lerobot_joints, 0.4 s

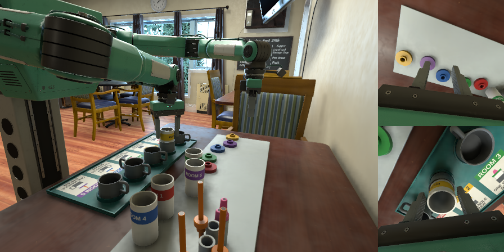R joints 82 3 -99 99 -99 81 -39, 447 113 77, 0 0 -100, -70 -72 0, 61. L joints 89 35 -93 74 90 -86 -133, 716 252 158, 0 0 -100, 15 -99 0, 42. Torso joints 603. Base. Camera 791 -539 326, -36 89 -28, 93 38 2
{"right_j1.pos": 82.2, "right_j2.pos": 3.5, "right_j3.pos": -99.3, "right_j4.pos": 98.9, "right_j5.pos": -99.5, "right_j6.pos": 81.3, "right_j7.pos": -38.9, "right_grip.pos": 55, "left_j1.pos": 89.0, "left_j2.pos": 35.2, "left_j3.pos": -93.4, "left_j4.pos": 73.6, "left_j5.pos": 90.1, "left_j6.pos": -85.7, "left_j7.pos": -132.8, "left_grip.pos": 38, "t1.pos": 602.7, "forward.pos": 0.0, "left.pos": 0.0, "turn_left.pos": 0.0}

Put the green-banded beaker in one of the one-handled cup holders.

{"right_j1.pos": 82.7, "right_j2.pos": 3.5, "right_j3.pos": -98.8, "right_j4.pos": 99.2, "right_j5.pos": -98.8, "right_j6.pos": 81.8, "right_j7.pos": -38.8, "right_grip.pos": 57, "left_j1.pos": 89.0, "left_j2.pos": 35.2, "left_j3.pos": -93.4, "left_j4.pos": 73.6, "left_j5.pos": 90.0, "left_j6.pos": -85.7, "left_j7.pos": -132.8, "left_grip.pos": 38, "t1.pos": 602.8, "forward.pos": 0.0, "left.pos": 0.0, "turn_left.pos": 0.0}
